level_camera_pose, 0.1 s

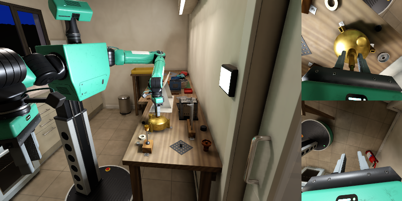R -283 241 277, 0 100 -1, 28 0 -96, 34. L 23 455 940, 0 100 0, -26 0 97, 35. Base. Camera 566, -2 36 93, 100 5 0
R429560319500600499528500404034 L506614485500600500474500597035 B500500500

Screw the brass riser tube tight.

L506614485500600500475500597035
